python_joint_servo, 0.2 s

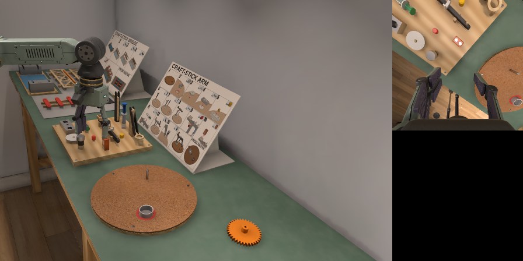R joints -75 101 72 125 70 98 104, 590 64 106, 0 -1 -100, 39 -92 1, 70. Torso joints 608. Base. Camera 82 -665 560, 74 51 -44, 61 -78 13
arm.servo_j([-1.307, 1.763, 1.251, 2.179, 1.225, 1.704, 1.810])
arm.gripper.move(0.070)
torso.move(0.608)
base.move(0.000, 0.000, 0.000)

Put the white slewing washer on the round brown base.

arm.servo_j([-1.401, 1.783, 1.302, 2.119, 1.249, 1.678, 1.860])
